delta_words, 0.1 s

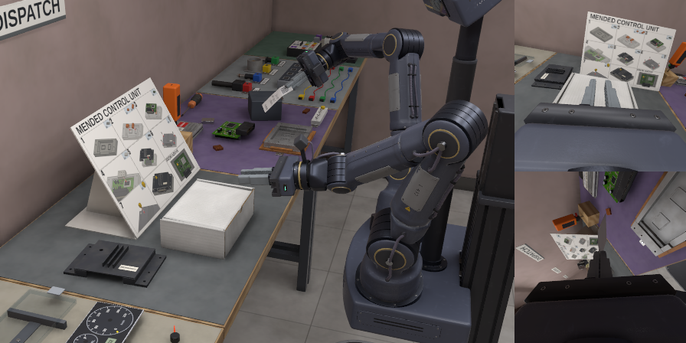R 123 592 1909, -75 50 -43, 53 85 6, 0. L -6 624 1305, -95 18 24, 23 -7 97, 16. Base. Camera 788, 1 42 91, 100 -3 0

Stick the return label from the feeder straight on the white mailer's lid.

R near 1 open 1 L near 1 tipaway 0 B489564501
